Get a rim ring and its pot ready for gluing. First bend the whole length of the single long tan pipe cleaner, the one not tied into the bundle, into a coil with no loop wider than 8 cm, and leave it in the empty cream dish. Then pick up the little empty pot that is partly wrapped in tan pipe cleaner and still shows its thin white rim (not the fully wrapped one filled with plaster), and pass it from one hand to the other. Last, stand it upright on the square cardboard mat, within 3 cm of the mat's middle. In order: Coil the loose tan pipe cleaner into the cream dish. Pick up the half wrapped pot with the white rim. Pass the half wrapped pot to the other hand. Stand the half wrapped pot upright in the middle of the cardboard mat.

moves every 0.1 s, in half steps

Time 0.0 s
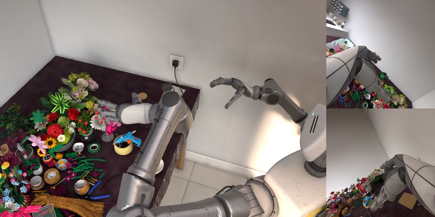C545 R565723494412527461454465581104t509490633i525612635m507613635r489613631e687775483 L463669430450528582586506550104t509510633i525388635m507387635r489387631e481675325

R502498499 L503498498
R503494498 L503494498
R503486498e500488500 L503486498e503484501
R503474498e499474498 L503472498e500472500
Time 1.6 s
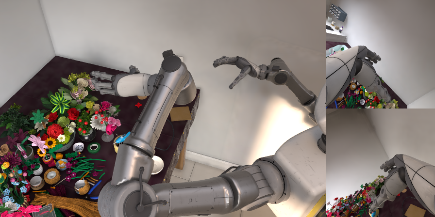C545 R565693494412527461454465581104t509490633i525612635m507613635r489613631e687746483 L463639430450528582586506550104t509510633i525388635m507387635r489387631e482647325

R503458498e500458500 L502456496e503454501
R502458499e500458500 L503456498e503452501
R502456499e500458500 L503456498e503452501
R503460498e501460497 L503462498e500456500
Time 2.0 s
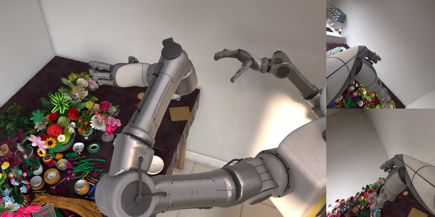C545 R565684494412527461454465581104t509490633i525612635m507613635r489613631e687737484 L463630430450528582586506550104t509510633i525388635m507387635r489387631e481638325

R503472498e503468493 L503472498e498464501
R503486498e501484495 L503484498e500476500
R502494499
hold
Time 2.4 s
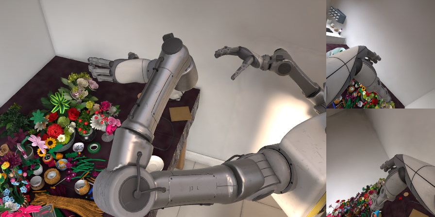C545 R565682494412527461454465581104t509490633i525612635m507613635r489613631e687733482 L463628430450528582586506550104t509510633i525388635m507387635r489387631e481634325

hold
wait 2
Li499500500m500502500
Li497500500m499521498r499511501
Li494500500m498547484r499545493
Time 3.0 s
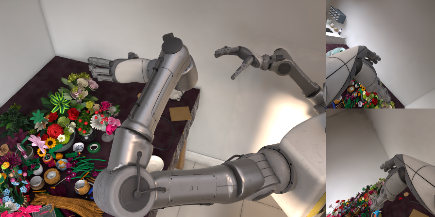C545 R565682494412527461454465581104t509490633i525612635m507613635r489613631e687733483 L463628430450528582586506550103t509510633i524387635m506395635r488390632e481634325

Li493500500m500557458r500563468
Lm501539455r501551444
Lm502515469r502522452
Lm501504488r501504475
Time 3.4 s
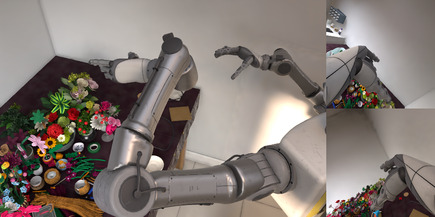C545 R565682494412527461454465581104t509490633i525612635m507613635r489613631e687733483 L463628430450528582586506550073t509510633i517389635m506452588r489457579e481634325

Lm500501493r500500492
Lm500500495
hold
Rr499489501
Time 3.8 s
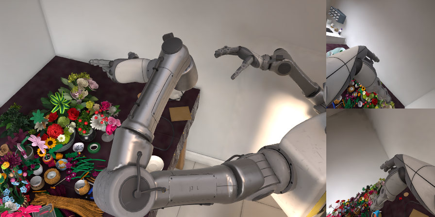C545 R565682494412527461454465581104t509490633i525612635m507613635r489613631e687733483 L463628430450528582586506550073t509510633i517389635m507453580r489457571e481634325

Rr499455493
Ri501500500r500437468
Rr501449444
Rr502478451
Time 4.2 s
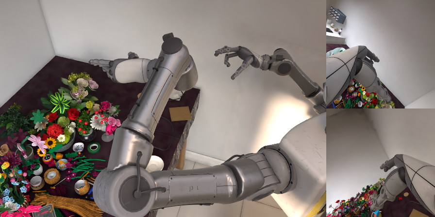C545 R565682494412527461454465581104t509490633i526612635m507613635r488547597e687733483 L463628430450528582586506550073t509510633i517389635m507453580r489457571e481634325

hold
R503498498
Rt500501500i500499500m500499500r500500498 Lt500498500i499500500
R505504497 L503502498501500497500t500499500i500499500
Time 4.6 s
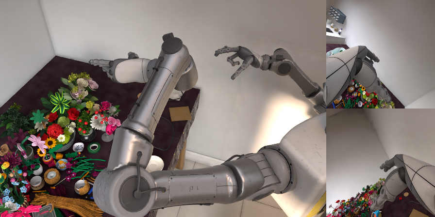C545 R565682494412527461454465581104t509490633i526612635m507612635r489543572e687733483 L463628430450528582586506550072t509509633i516389635m507453580r489457571e481634325

R508514498497500499500t500502500i500499500 L503508498502498492500t500498500i500501500
R511530496492498498500t501504500i500496500m500497500 L506516499504494484500
R516548495488496496500t500505501i500497501m500498500 L509526499508490474500i500499500
R524570493485494495500t500516503i500492502m500492501r500501498 L510540501511486463500t501497500i500499499
